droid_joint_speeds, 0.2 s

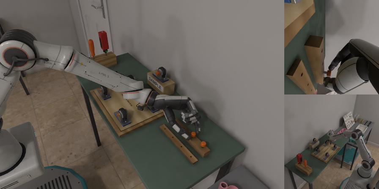R joints 14 34 96 -125 47 55, 743 -369 53, -2 -88 -48, 99 -10 14, 10, tips 21 44 177, 22 90 178, 9 62 105, -14 57 94, -30 56 85. Torso joints 356. Base. Camera 321 -718 665, 39 68 -62, 85 -52 -3

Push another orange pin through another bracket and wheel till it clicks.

[0.00, 0.00, 0.00, 0.00, 0.00, 0.00, 0.97, 0.000, 0.012, 0.000, 0.000, -0.009, 0.000, 0.000, 0.000, 0.000, 0.000, 0.000, 0.000, 0.000, 0.000, 0.000, 0.000, 0.000, 0.000, 0.00]
